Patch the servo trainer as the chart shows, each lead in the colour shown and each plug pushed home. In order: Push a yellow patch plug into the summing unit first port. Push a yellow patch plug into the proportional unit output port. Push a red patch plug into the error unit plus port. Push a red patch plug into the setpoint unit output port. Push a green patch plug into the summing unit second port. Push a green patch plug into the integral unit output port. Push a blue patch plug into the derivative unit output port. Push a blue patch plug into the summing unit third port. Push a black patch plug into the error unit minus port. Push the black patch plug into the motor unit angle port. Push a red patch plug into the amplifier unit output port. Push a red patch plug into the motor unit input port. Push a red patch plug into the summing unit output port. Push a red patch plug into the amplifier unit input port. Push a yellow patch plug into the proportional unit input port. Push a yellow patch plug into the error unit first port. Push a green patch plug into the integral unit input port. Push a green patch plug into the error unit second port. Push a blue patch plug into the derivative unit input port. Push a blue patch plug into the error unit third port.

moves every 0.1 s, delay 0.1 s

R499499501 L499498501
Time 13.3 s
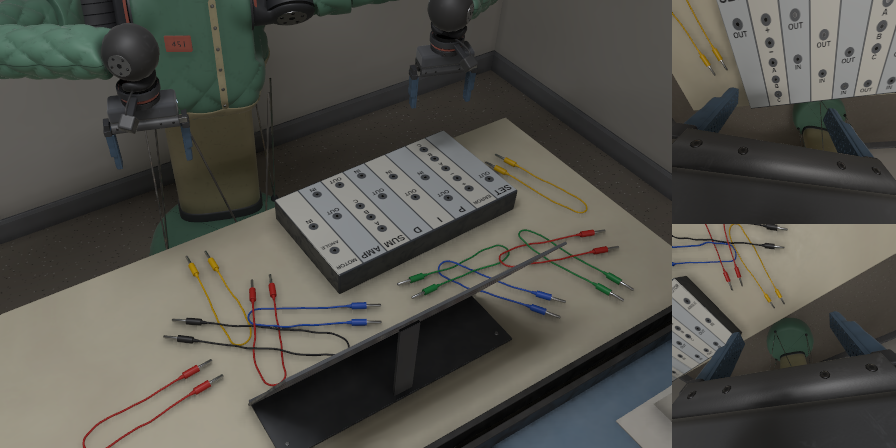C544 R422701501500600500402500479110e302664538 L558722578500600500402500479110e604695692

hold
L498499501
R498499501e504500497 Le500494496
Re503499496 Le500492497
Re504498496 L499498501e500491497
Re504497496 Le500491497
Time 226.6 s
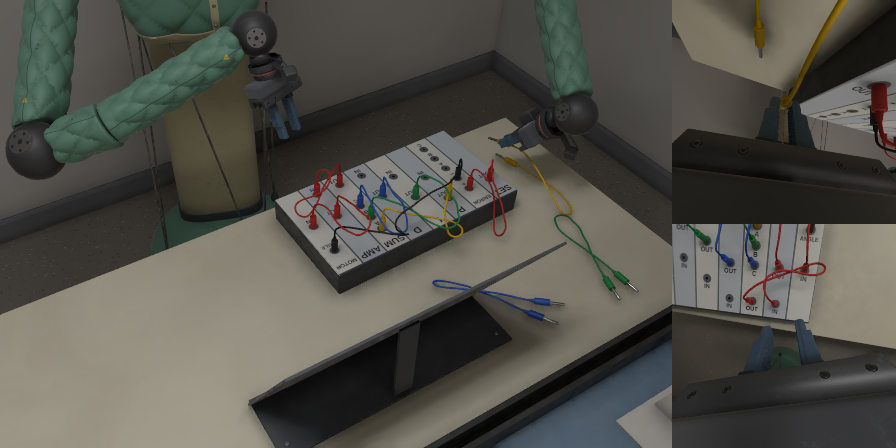C544 R478726556529593477439500421029e349724541 L600755591453575548429500430013e605657674

L484449493481504482500
L476455486481504482500
L468462480480504482500
L461474475480504483500
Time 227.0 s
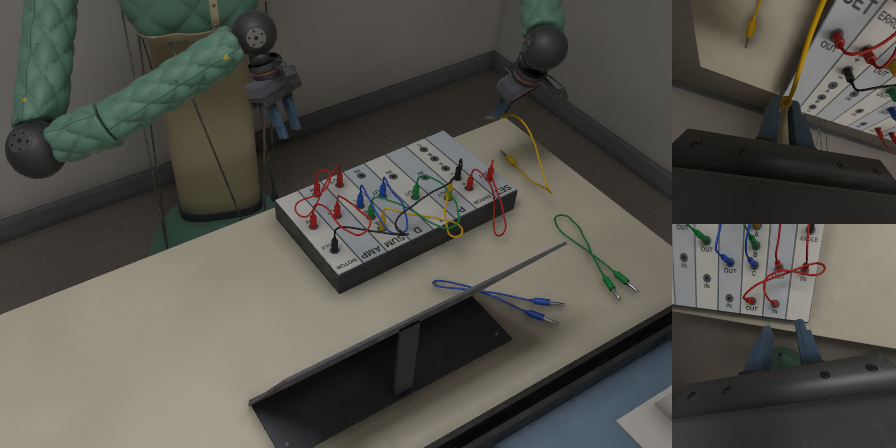C544 R478726556529593477439500421029e349724541 L593737588476593527425501434013e605653696

L457483472480505484500
L455491471480505484500
L454497472479504484500
L453505475478504484500e503498481
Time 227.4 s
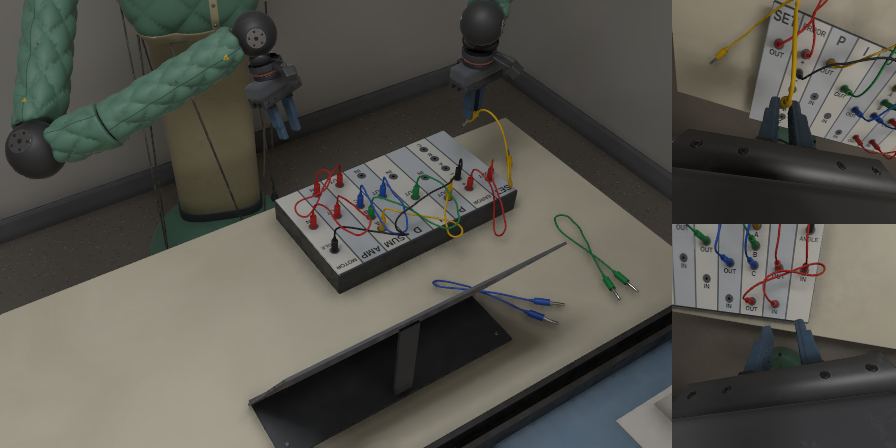C544 R478726556529593477439500421029e349724541 L573729574506600494421501439013e605653698

L455514482478504485500e502499479
L463526493479504486500e502504485
L474535503481504487500e501508490
L484537507485504490500
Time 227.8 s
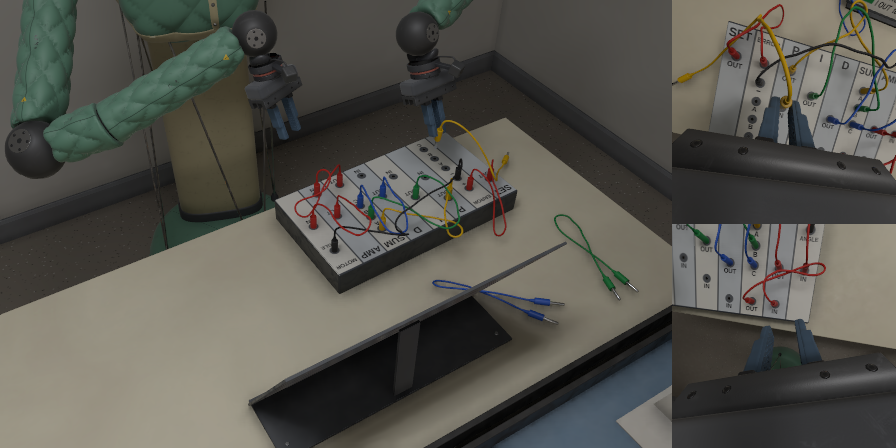C544 R478727556529593477439500421029e350723541 L556737568526589463417501444013e605653692

L491536507490503494500
L496530505
L498521502499500499500
L499511501
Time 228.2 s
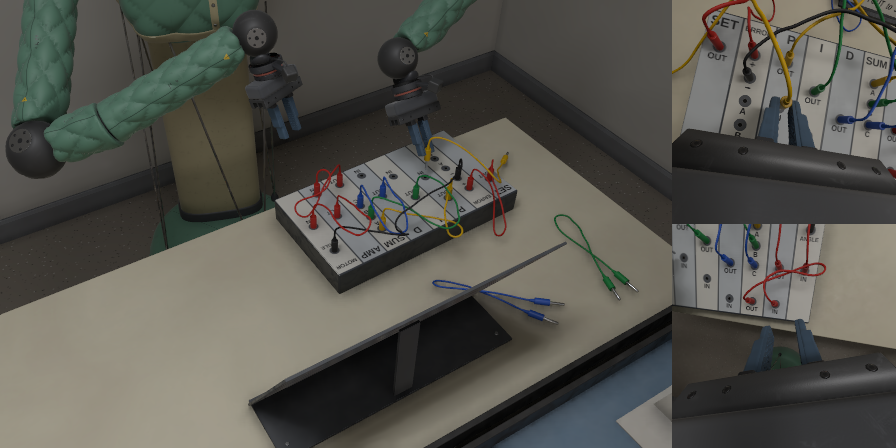C544 R478726556529593477439500421029e350723541 L553751570531581451416500446013e605656689

hold
L499499502
hold
hold
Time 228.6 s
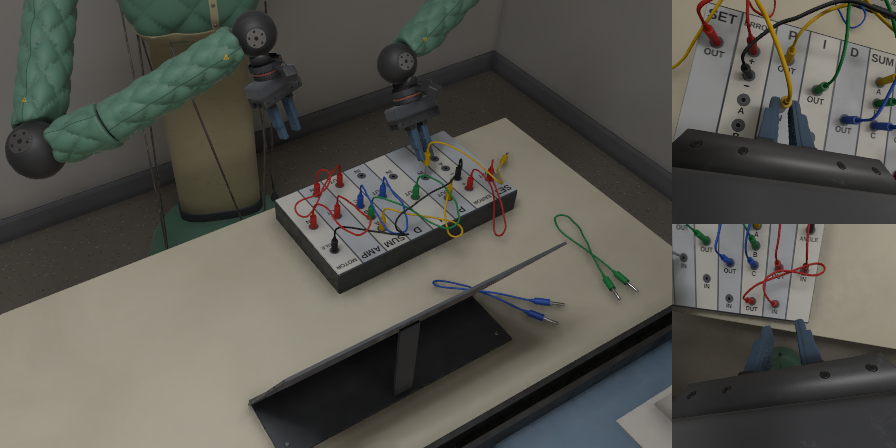C544 R478726556529593477439500421029e350723541 L553754570532581451416500446013e605657687

hold
L500501501
L500503501
L499504501500500501500
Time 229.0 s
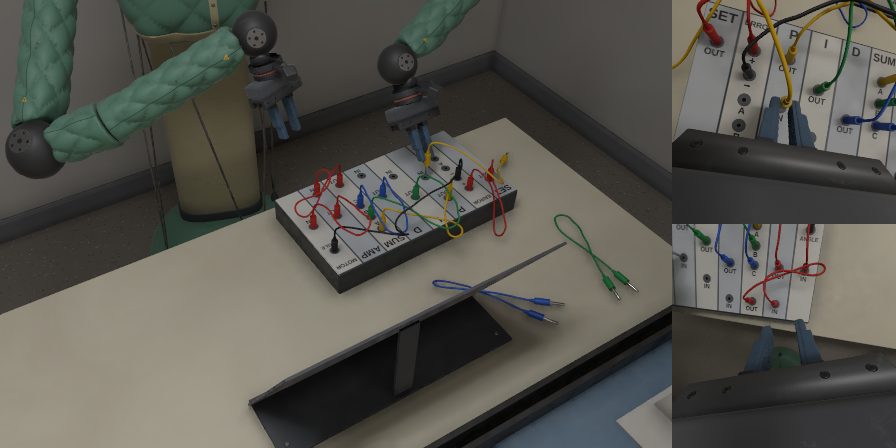C544 R478726556529593477439500421029e350723541 L553754570532581451416501446013e605657687

L499504500
L499505500
L498505501
L499503501
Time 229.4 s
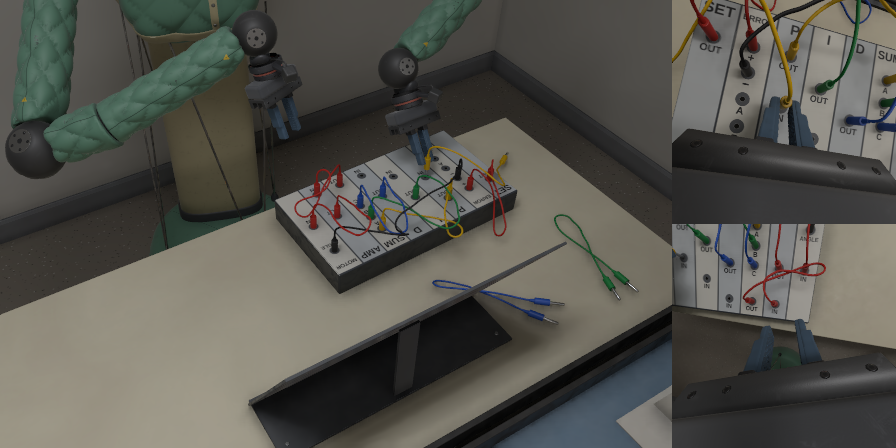C544 R478726556529593477439500421029e350723541 L553757570531582451416500446013e605657686

hold
hold
hold
L499504501
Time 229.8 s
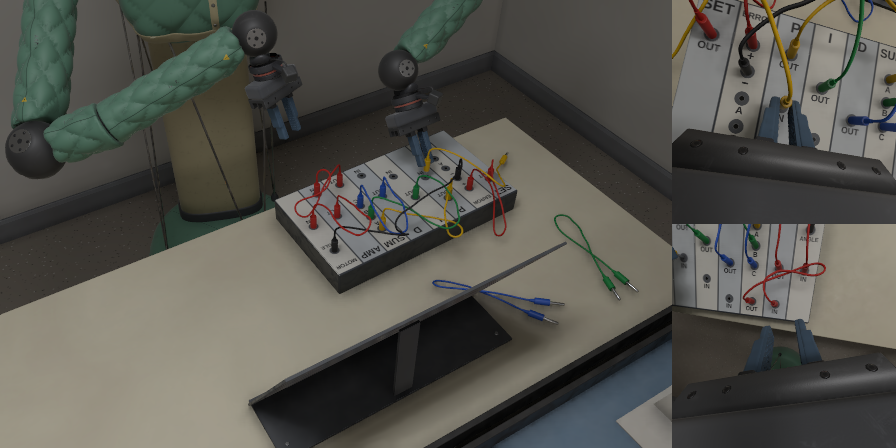C544 R478726556529593477439500421029e350723541 L553758570531582451416500446013e605658686

L499509501
L499510501
L499510501
L499509501500500500500e500500488
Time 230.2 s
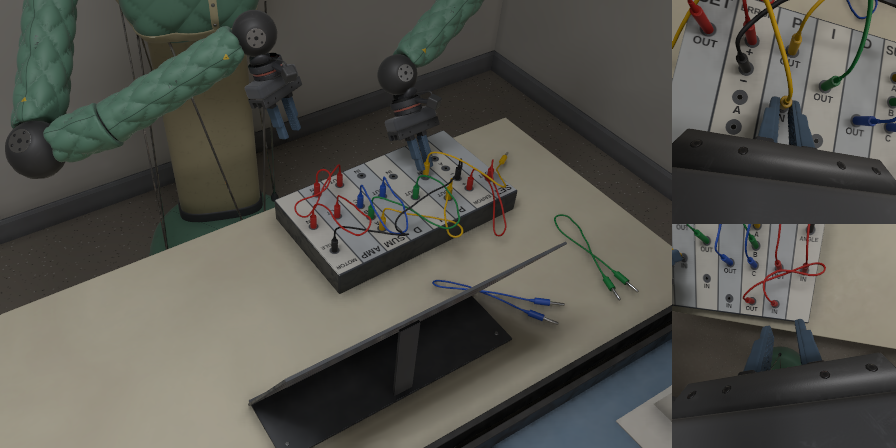C544 R478726556529593477439500421029e350723541 L553761570531581451416500446013e605658684

L499511501
L499510501
L499508501
hold
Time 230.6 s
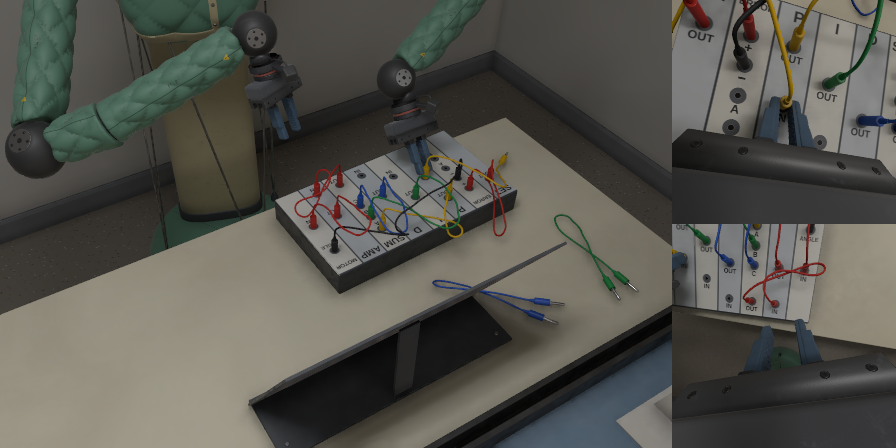C544 R478726556529593477439500421029e350723541 L553764570532581450416500446013e605658682

hold
L499502501
L499498501
hold
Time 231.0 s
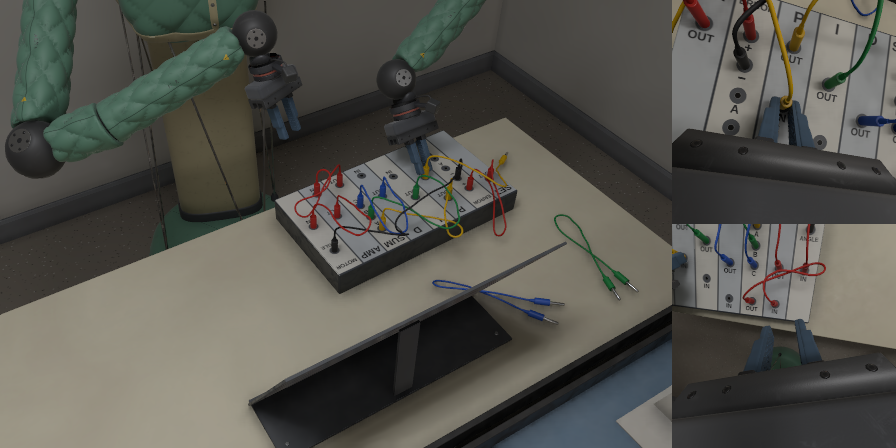C544 R478727556529593477439500421029e350723541 L553764570532581450416500446013e605658682

hold
hold
hold
L499498501500500500516
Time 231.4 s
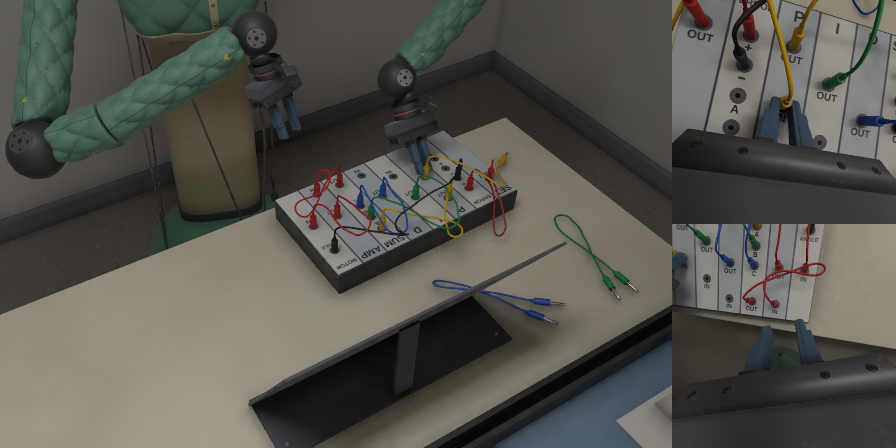C544 R478726556529593477439500421029e350723541 L553764570531581451416500446013e605658683

hold
hold
hold
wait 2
L496485505
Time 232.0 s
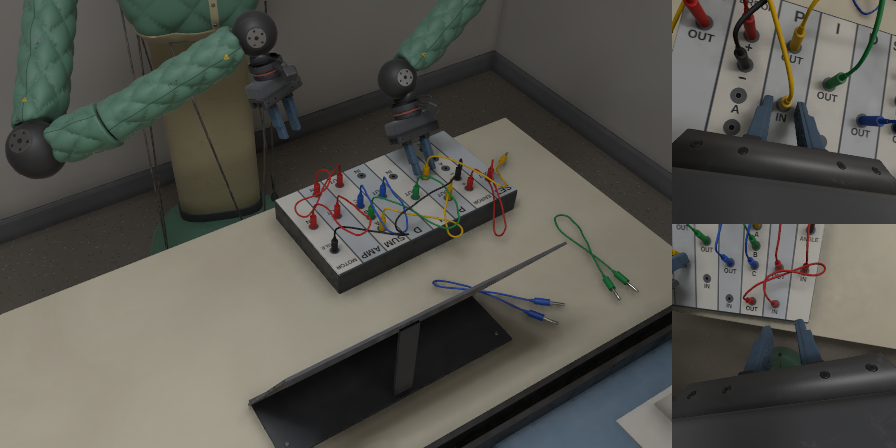C544 R478726556529593477439500421029e350723541 L553764570531581451416500446029e605658683

L493470510
L491458513501501500500
L492452513502502501500
L498448513508508504500
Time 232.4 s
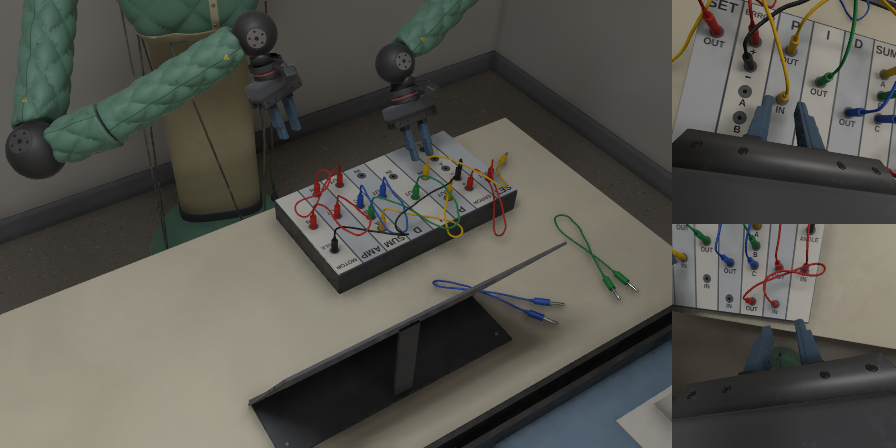C544 R478726556529593477439500421029e350723541 L551753573531582451415500447029e605657691

L507450513514514507500
L524462514517517508500
L540475516518519507500e492504533
L548487518519519506500
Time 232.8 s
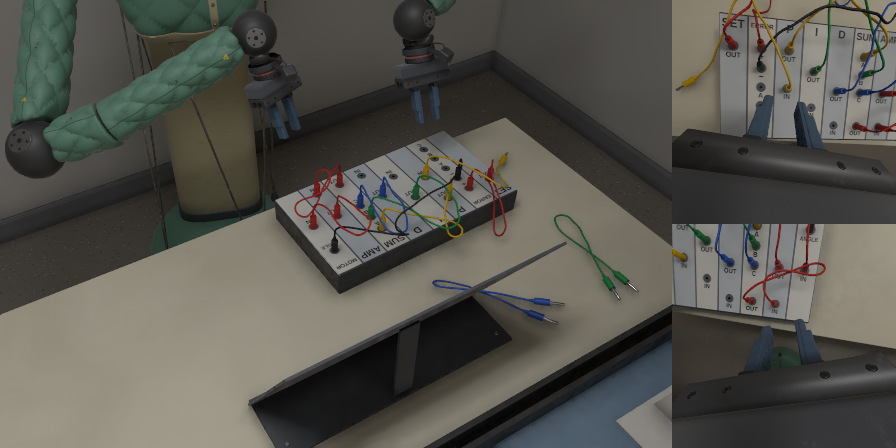C544 R478726556529593477439500421029e350723541 L555733579515592463407500463029e603655709

L550494517519518505500
L551501517519518503500
L550507517520518501500
L547516517520518499500
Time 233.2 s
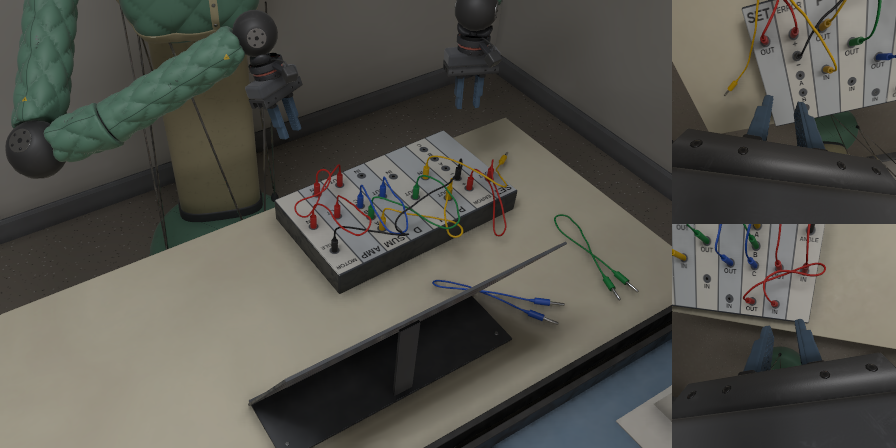C544 R478726556529593477439500421029e350724541 L577730586501599488400499491029e601656716

L543525516520518498500
L535537514520518497500
L525544511519518495500
L519547509518517494500
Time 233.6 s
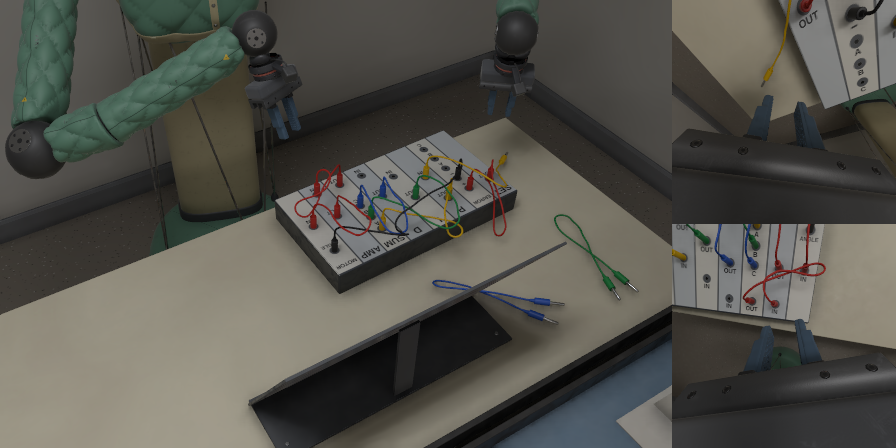C544 R478726556529593477439500421029e349724541 L594739592501599513401499515029e603654706

L513544508515515494500e506502454
L508536507510509495500e504501464
L505527506505505497500
L502515505
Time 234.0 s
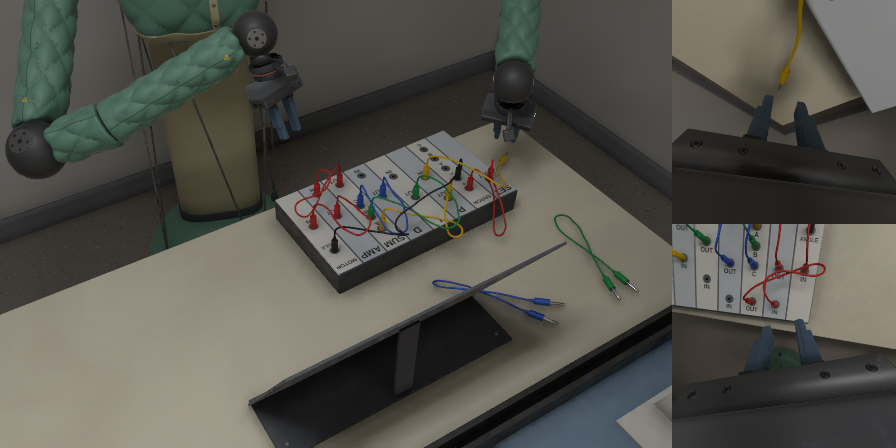C544 R478726556529593477439500421029e350723541 L603760596514592536408499538029e605655691

hold
hold
hold
L500508502500501499500
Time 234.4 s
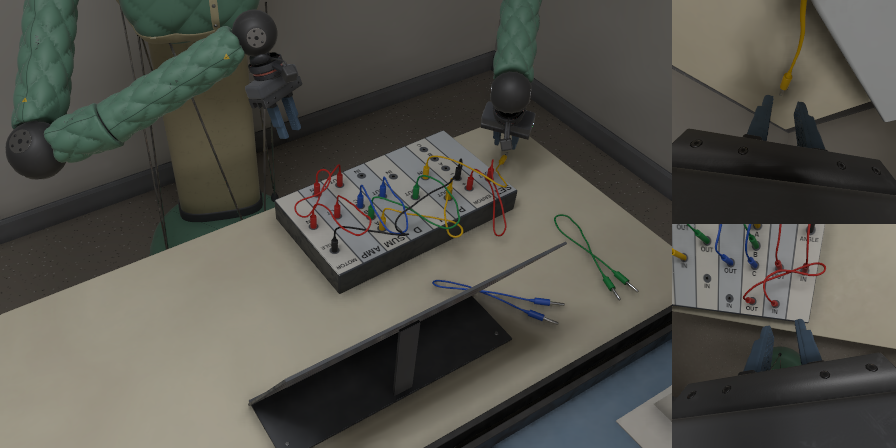C544 R478726556529593477439500421029e350724541 L603764597516591537408500540029e605656689

L501518505
L501522506501502499500
L500520506
L500516505
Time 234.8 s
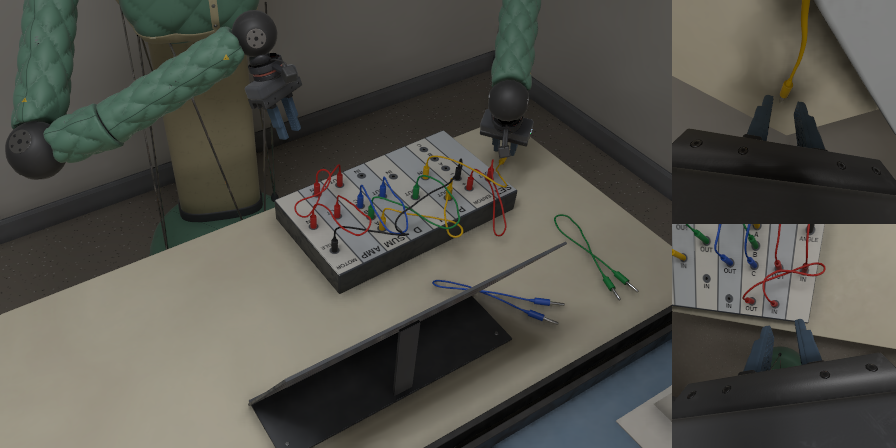C544 R478726556529593477439500421029e350724541 L604771598518591538409500542029e605657687

L500512504500501499500
L500508503
L499504502500501500500
L499502502
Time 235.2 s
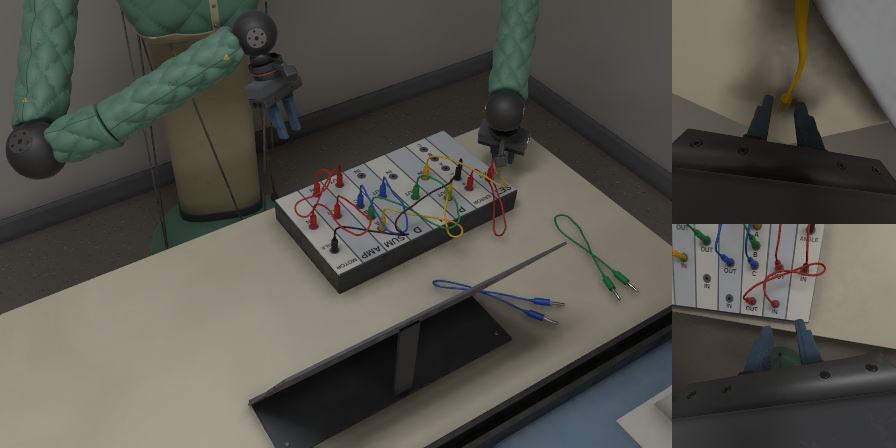C544 R478726556529593477439500421029e350724541 L604778600519591538410501543029e605658685

hold
hold
L499498501500500500471
hold
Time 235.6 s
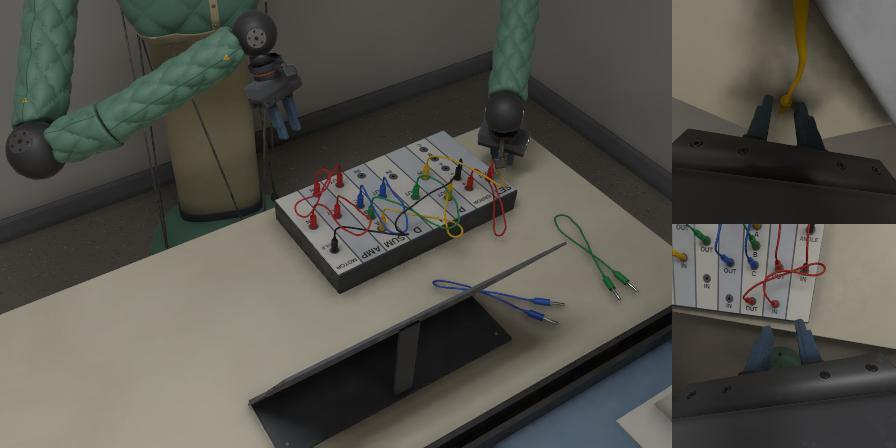C544 R478726556529593477439500421029e350724541 L605779600519591538410500544029e605658684

hold
hold
hold
hold
L499486501
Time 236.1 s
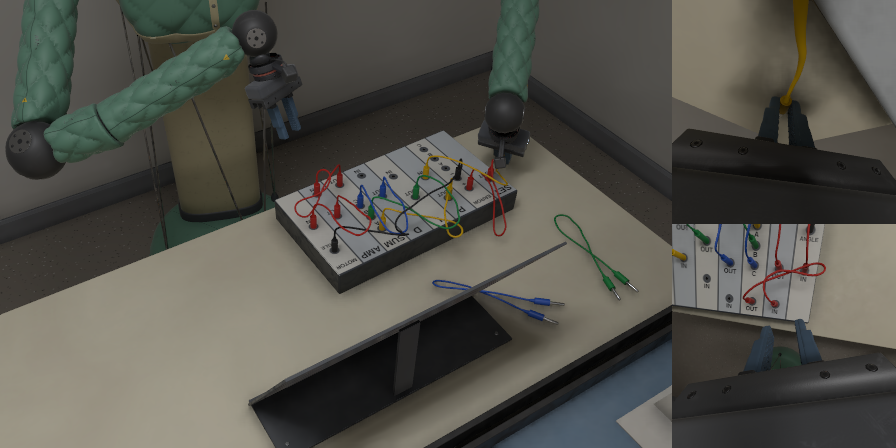C544 R478726556529593477439500421029e350724541 L605779600519591538410500544013e605658684

L498473500
L497461500496497501500
L496453500492493503500
L496447500487489505500
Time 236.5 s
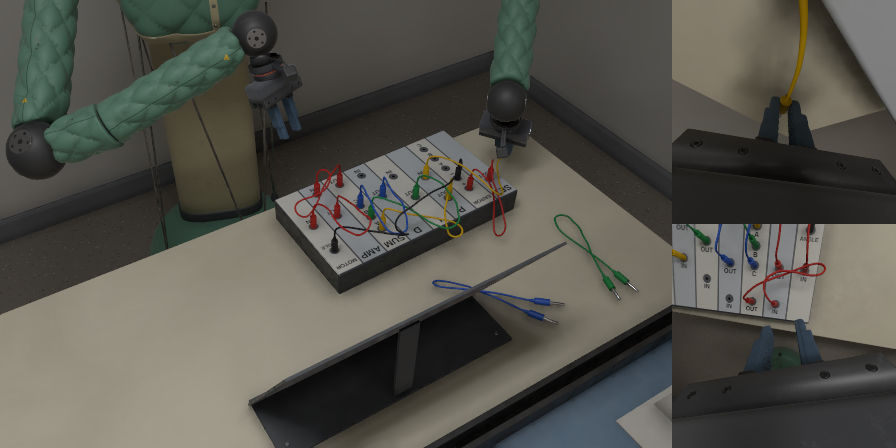C544 R478726556529593477439500421029e350724541 L604772600518591537410501543013e605657691

L494445499483486506500
L493446498480485506500
L493444496479485505500e488505545
L489446493479485504500e489508538
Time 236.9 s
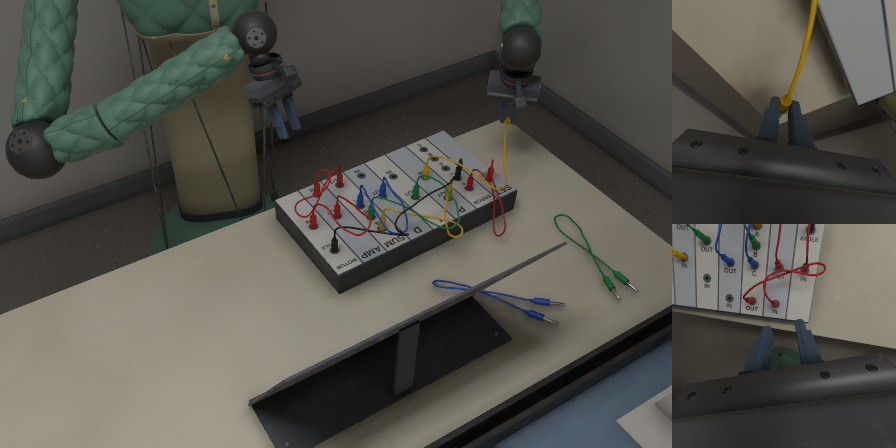C544 R478726556529593477439500421029e349724541 L602746599505599515403501524013e602655713

L483447487478484503500e489510533
L476454480478484502500
L470464473479485500500
L465477468479485498500
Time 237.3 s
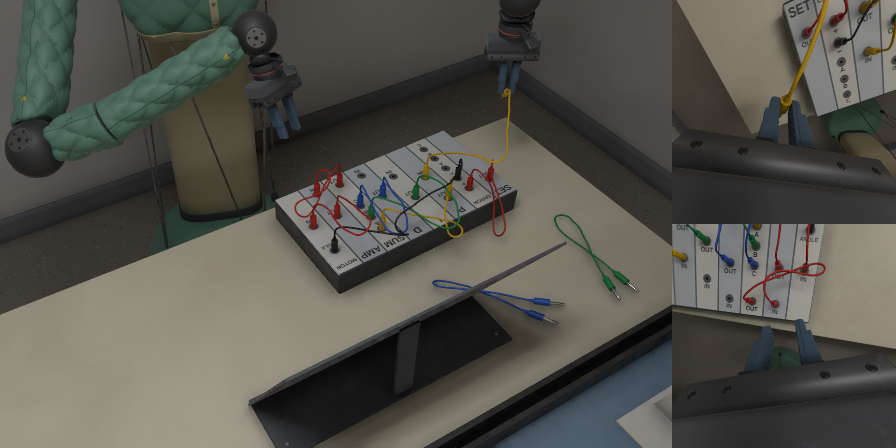C544 R478726556529593477439500421029e349723541 L595724593501599483400501500013e597659729

L462487464479485497500
L460499464479485496500e507498483
L460511470479485495500e508498480
L468523484481486494500e506499482
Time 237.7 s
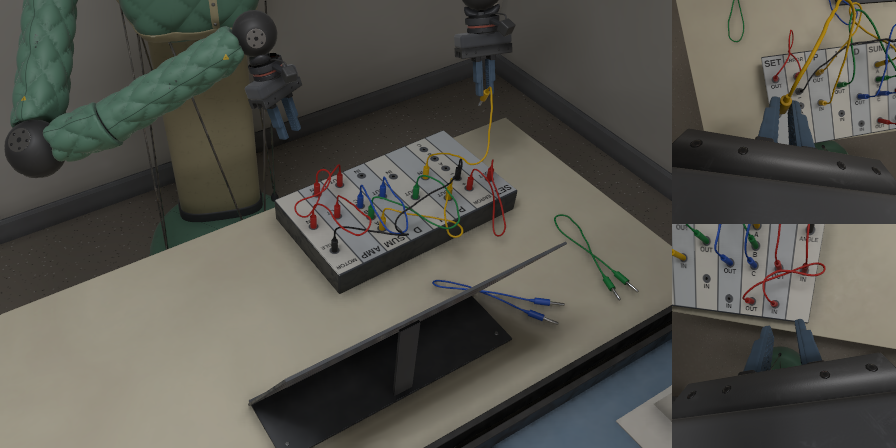C544 R478726556529593477439500421029e349723541 L580719578513589455403502476013e598659726

L476532496483488494500e505498485
L482537503484489494500e505499484
L486537507485489493500
L489536508487489493500
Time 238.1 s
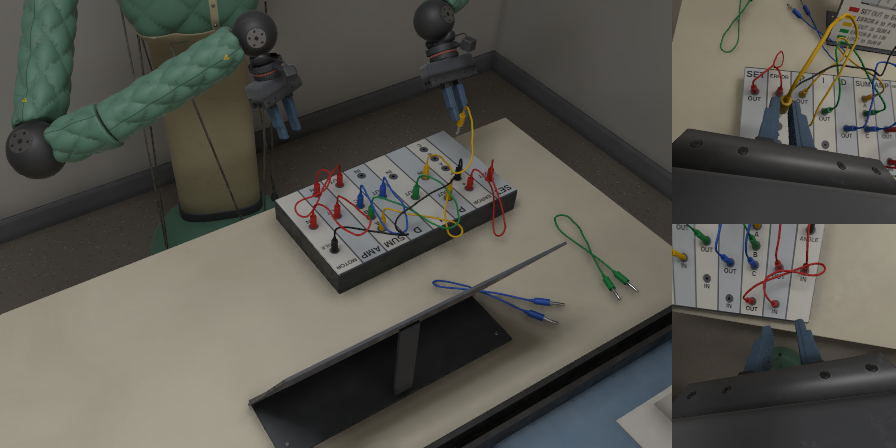C544 R478726556529593477439500421029e350724541 L569732574530572438410501457013e600659720

L492535506491492494500
L494532504494496496500
L497524503
L498517503499499500500
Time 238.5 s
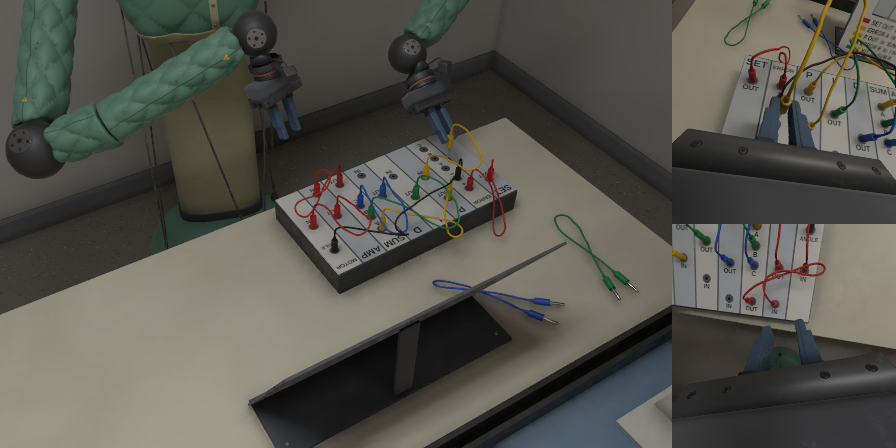C544 R478726556529593477439500421029e350724541 L566746576543560433415501447013e603658708

L499508502
L499501501
hold
hold
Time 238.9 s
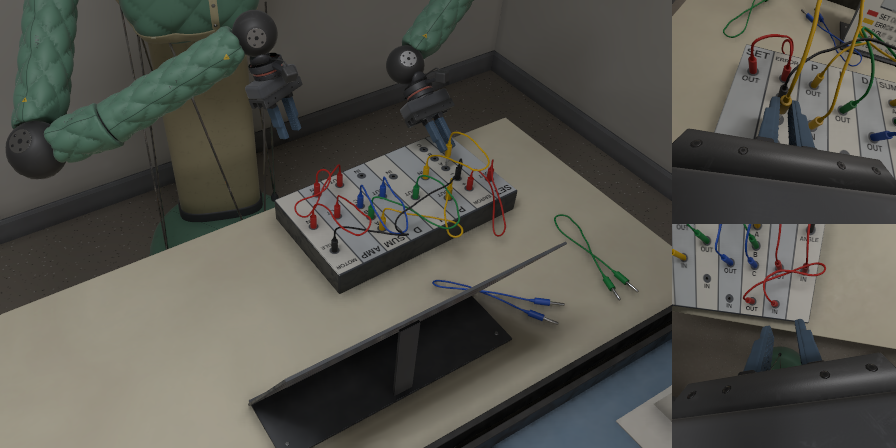C544 R478726556529593477439500421029e350724541 L566753577544559432416500446013e603658704

L499501501
L499503502500500499500
L499503502
L499503501
